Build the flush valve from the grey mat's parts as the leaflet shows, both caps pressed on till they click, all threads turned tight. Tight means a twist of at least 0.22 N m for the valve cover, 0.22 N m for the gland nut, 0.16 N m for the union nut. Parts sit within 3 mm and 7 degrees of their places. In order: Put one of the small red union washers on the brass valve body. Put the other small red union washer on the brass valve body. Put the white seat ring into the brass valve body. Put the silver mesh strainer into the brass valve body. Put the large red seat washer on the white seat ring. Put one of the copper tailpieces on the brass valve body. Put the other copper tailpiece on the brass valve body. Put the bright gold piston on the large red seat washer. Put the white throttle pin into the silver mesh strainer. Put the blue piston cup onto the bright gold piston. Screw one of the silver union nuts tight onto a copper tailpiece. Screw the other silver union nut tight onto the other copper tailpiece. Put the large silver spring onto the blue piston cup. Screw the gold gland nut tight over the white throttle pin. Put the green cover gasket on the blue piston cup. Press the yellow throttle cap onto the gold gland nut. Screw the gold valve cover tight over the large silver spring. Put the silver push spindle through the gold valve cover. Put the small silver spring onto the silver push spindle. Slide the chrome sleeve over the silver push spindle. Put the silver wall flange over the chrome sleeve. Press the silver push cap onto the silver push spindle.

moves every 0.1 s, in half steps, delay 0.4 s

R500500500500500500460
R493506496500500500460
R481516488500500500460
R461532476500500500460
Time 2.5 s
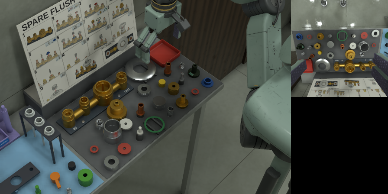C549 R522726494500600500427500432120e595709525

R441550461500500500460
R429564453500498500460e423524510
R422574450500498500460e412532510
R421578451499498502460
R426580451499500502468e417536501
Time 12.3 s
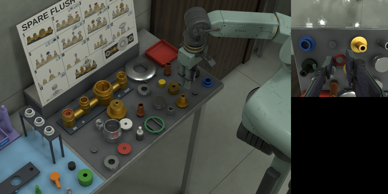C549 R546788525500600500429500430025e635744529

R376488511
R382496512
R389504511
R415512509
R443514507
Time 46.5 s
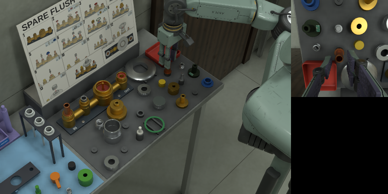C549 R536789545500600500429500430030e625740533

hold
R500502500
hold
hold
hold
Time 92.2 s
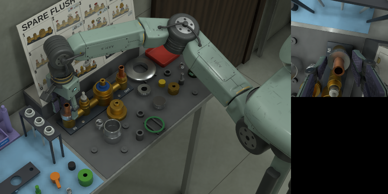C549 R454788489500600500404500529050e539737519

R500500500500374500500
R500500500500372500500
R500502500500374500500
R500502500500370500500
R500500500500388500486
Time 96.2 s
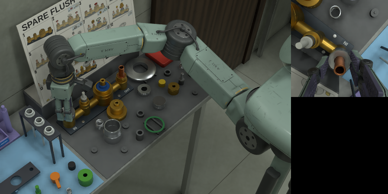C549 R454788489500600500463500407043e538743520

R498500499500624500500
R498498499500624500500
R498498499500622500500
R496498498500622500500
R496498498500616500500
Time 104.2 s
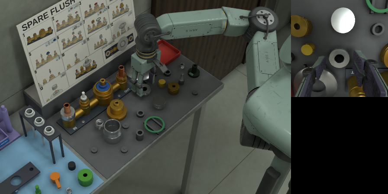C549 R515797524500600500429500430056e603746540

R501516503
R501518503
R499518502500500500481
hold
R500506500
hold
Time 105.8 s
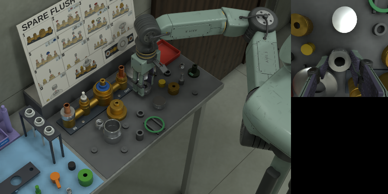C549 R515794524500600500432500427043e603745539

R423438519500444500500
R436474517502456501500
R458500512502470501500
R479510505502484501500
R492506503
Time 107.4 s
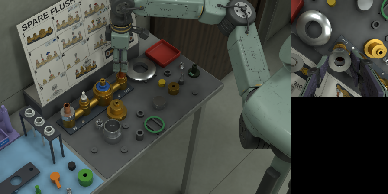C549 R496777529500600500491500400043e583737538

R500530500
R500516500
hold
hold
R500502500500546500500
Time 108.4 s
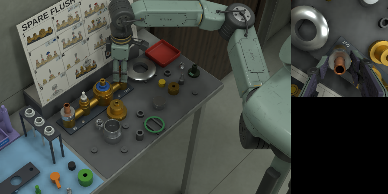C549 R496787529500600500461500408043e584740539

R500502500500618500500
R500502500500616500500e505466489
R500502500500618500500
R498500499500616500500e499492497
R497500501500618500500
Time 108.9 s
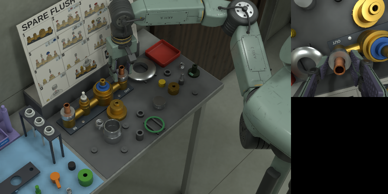C549 R496788529500600500401500485043e585734537

R497500501500616500500e498496499
R499500502500616500500e499506502
R499502502500602500510
R499502502500526500507
R497500501500442500500
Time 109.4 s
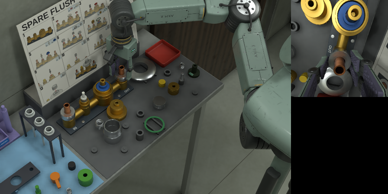C549 R496788529500600500429500570043e586730535

R498498499500394500500
R500500500500382500500
R500500500500382500500
R500500500500382500500
R500500500500382500500
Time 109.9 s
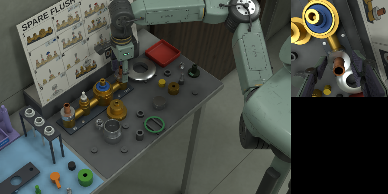C549 R495788529500600500438500579050e585733537

R500500500500384500500
R500500500500382500500
R500500500500382500500
R500500500500386500500e497504501
R500500500500384500500e501490498
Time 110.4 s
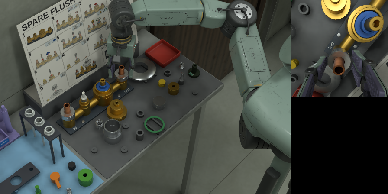C549 R496788529500600500400500498050e585740539

R500500500502384501500
R502502501502398501486
R500502500500474500500
R500500500500558500500
R500498500500608500500
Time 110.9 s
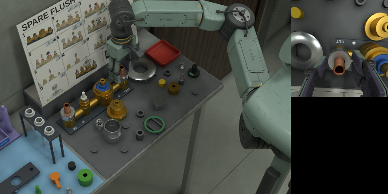C549 R495788529500600500451500413050e584742539

R500498500500618500500
R500498500500618500500
R500498500500616500500
R500498500500618500490
R499498502500618500500
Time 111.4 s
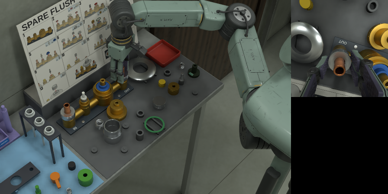C549 R496788529500600500435500424044e585740539

R499498502500618500500
R499498502500614500500e502464487
R499498502500616500500e501470489
R499498502500616500500e499494497
R499498502500618500500
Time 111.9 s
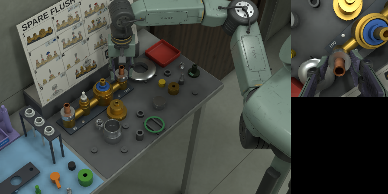C549 R496788529500600500401500517043e586734537

R499498502500602500510e498498499
R499498502500528500507
R500500500501440498500
R500500500500394500500
R500500500500382500500
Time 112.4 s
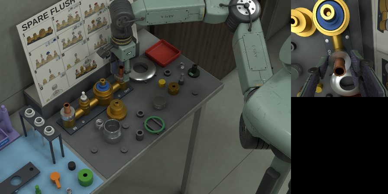C549 R496788529500600500462500593044e586730535

R500500500500384500500
R500500500501382498500
R498500499500382500500
R500500500500384500500
R500502500500384500500
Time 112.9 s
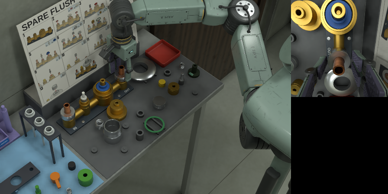C549 R496788529500600500412500547050e585736538

R501500498500382500500
R500500500500384500500e500498500
R500500500500384500500
R500500500502384501500e500500500
R500502500500400500486
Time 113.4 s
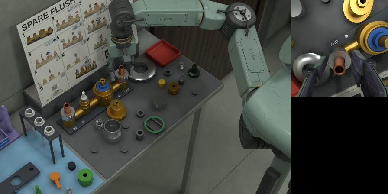C549 R496788529500600500410500457050e584743539

R500500500500474500500
R500500500500560500500
R500500500500608500500
R502500501500616500500
R500498500500616500500
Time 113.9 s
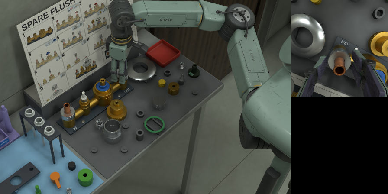C549 R496788529500600499477499403044e584743539

R500498500500618500490
R500498500500618500500
R500498500500616500500
R500498500500616500500
R500498500500618500500
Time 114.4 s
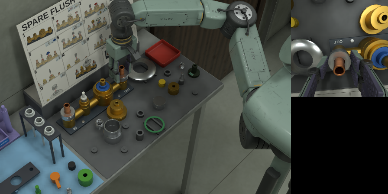C549 R496788529500600500406500466043e585738538

R499498502500616500500
R499498502500614500500e498496499
R499498502500618500500
R499498502500610500500e498498499
R499498502500572500500
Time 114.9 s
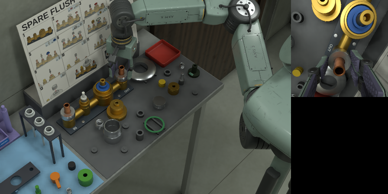C549 R496788529500600500416500554043e586731536

hold
hold
R499498502500500500500
hold
R499498502500492500510
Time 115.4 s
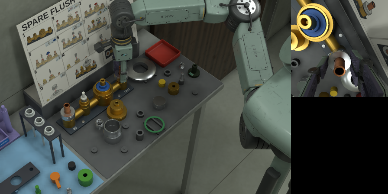C549 R496788529500600500483500599043e586730536

R499498502500454500507
R500498500500412500500
R500500500500388500500
R500500500501384498500
R500500500501384498500
R500502500500382500500
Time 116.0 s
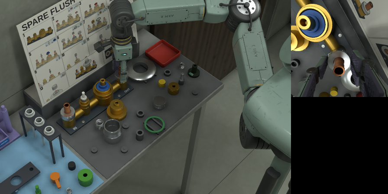C549 R496788529500600500464500593050e586732536

R500502500500384500500
R500500500500384500500
R501500498501384498500
R500500500500382500500
R500500500500384500500e498496499
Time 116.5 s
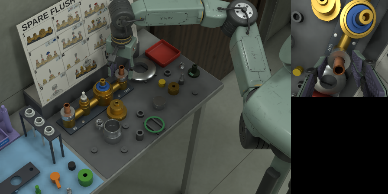C549 R496788529499600500401499517050e585740538

R500500500500386500500
R500500500500384500500
R500500500500398500486
R500500500500474500500
R500500500500558500500
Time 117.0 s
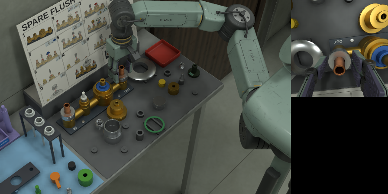C549 R496788529500600500434500425050e584742539

R500500500501608498500
R500500500501618498500
R500500500500616500500
R500500500502616501490
R500500500500618500500e506468492
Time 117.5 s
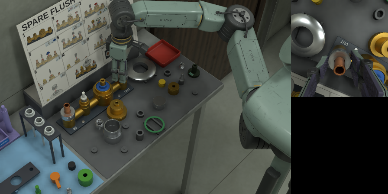C549 R496788529500600500452500412044e584742539

R499500502500618500500
R499500502500618500500
R499500502500618500500
R499500502500614500500
R499500502500618500500e499492497
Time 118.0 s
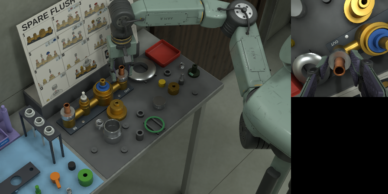C549 R496788529500600500400500506043e585735537

R499500502501616498500e498498499
R499500502501602498510
R499498502500524500506
R499498502500442500500
R500500500500394500500
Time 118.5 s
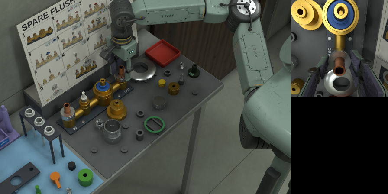C549 R496788529500600500454500589043e586731536

R499502497500382500500
R501502498500382500500
R500500500500384500500
R500500500500382500500
R500500500500384500500
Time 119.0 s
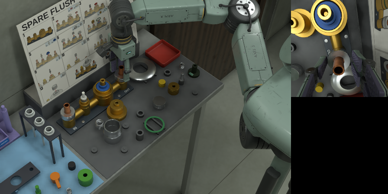C549 R496788529500600500430500572050e585735537

R500500500502382501500
R500500500502384501500
R500500500500382500500e496514503
R500500500501382498500e499490497
R500500500501382498500
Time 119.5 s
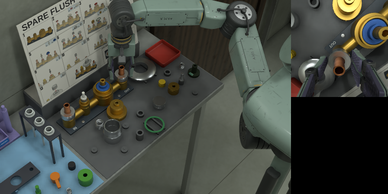C549 R496788529500600500403500477050e585741539

R500500500500400500487
R499500502500474500500
R500500500500560500500
R500500500500606500500
R500500500500618500500
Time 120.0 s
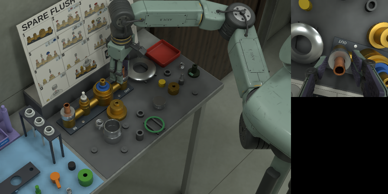C549 R496788529500600500469500405050e584743539

R500500500500616500500
R500500500500618500500
R500500500500618500490e505466491
R500500500500616500500
R500500500500618500500
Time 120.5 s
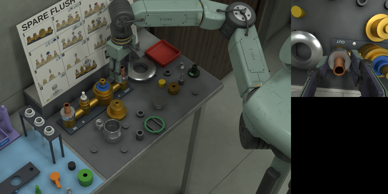C549 R496788529500600500421500438043e585739538

R500500500500618500500
R500498500500618500500e499492497
R500498500500618500500
R500498500500616500500e498496499
R499498502500610500500e496508503
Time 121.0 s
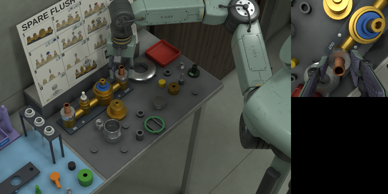C549 R496788529500600500407500536043e586731536

R499498502500574500500
hold
hold
hold
R499498502500450500510
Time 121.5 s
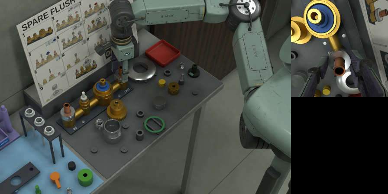C549 R496788529500600500481500598043e586731536

R499498502500400500507
R499498502500372500500
R500500500500372500500
R500502500500374500500
R501500498500374500500
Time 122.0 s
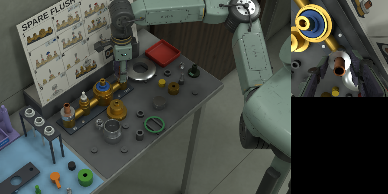C549 R496788529500600500464500593045e586734537

R500500500500374500500
R500500500500370500500
R500502500500370500500e497504501
R500500500502374501500e501492498
R500498500502374501500
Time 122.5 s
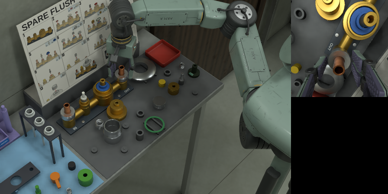C549 R496788529500600500400500508050e585741539

R500500500500390500486
R500502500500472500500
R500500500500562500500
R500500500501616498500
R500498500500630500500
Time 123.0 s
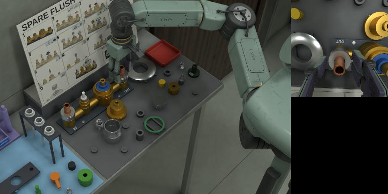C549 R496788529499600500449500414050e584743539

R500498500500628500500
R500498500500626500500
R500498500500626500490
R500498500500628500500
R498498499500628500500
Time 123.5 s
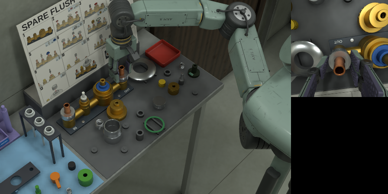C549 R496788529500600500404500473043e585738538

R497498501500628500500
R497498501500628500500e498486495
R499498502500612500510e498496499
R499498502500528500506
R499498502500438500500
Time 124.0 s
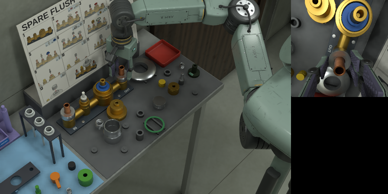C549 R496788529500600500425500566043e586731536

R498500499500382500500
R500502500500370500500
R501500498500370500500
R500500500500374500500
R500500500500372500500
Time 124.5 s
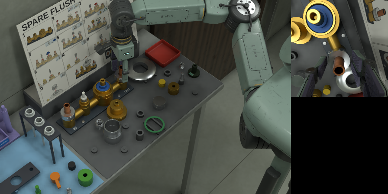C549 R496788529500600500435500576049e585734537

R500502500502374501500
R500500500502372501500
R500500500501372498500e496504500
R500500500501372498500e499490497
R500500500500390500487
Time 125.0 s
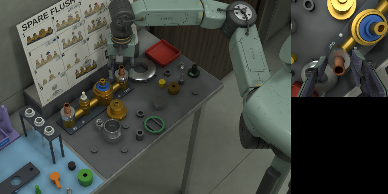C549 R496788529500600499401500485049e585742539

R500500500500472500500
R500500500500564500500
R500500500500614500500
R500500500500624500500
R500500500500626500500
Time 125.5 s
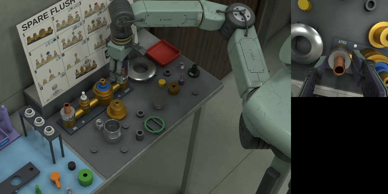C549 R496788529500600500461500408046e584742539

R500500500500628500490
R500500500500628500500
R500500500500630500500
R500500500500628500500
R500500500500628500500e500488496
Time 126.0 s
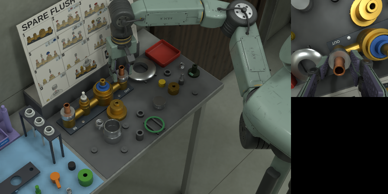C549 R496788529500600500400500493043e585736537

R499498502500626500500
R499498502500612500510e498498499
R499498502500530500507
R499498502500436500500
R500500500500382500500
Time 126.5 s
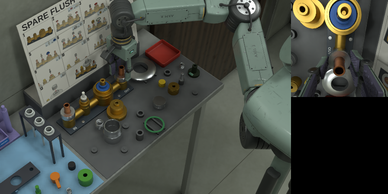C549 R496788529500600500441500581043e586730536

R500502500500372500500
R501500498500374500500
R500500500501372498500
R500500500501374498500
R500502500500374500500
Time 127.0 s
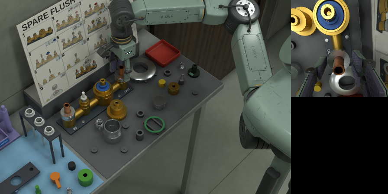C549 R496788529500600500420500559050e585736537

R500500500500372500500
R500500500500372500500e500500500
R500500500500374500500e501492498
R500500500500388500486
R500500500500466500500
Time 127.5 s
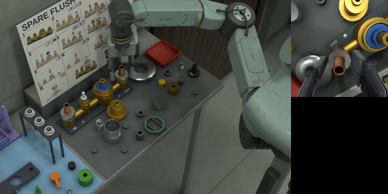C549 R496788529500600500407500463050e584743539

R500500500500548500500
R500500500500598500500
R500500500500608500500
R500500500500610500500
R500500500500610500500
